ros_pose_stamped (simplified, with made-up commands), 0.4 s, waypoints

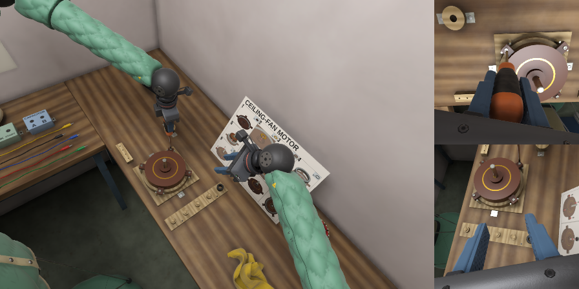R 691 49 1102, -22 62 -76, 94 35 1, 46. L 656 319 1033, 0 0 -100, -24 -97 0, 29. Base. Camera 370 -218 1801, 41 40 -82, 79 -60 10
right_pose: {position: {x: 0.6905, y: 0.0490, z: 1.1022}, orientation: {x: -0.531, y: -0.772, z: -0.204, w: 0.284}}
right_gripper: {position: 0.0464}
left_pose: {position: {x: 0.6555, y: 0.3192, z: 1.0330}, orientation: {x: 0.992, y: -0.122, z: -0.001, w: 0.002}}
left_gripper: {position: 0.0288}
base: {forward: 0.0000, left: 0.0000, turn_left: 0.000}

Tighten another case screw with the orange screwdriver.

right_pose: {position: {x: 0.6904, y: 0.0486, z: 1.1023}, orientation: {x: -0.532, y: -0.771, z: -0.204, w: 0.284}}
left_pose: {position: {x: 0.6547, y: 0.3201, z: 1.0228}, orientation: {x: 0.964, y: -0.264, z: -0.002, w: 0.003}}
left_gripper: {position: 0.0191}
base: {forward: -0.0001, left: 0.0000, turn_left: 0.000}
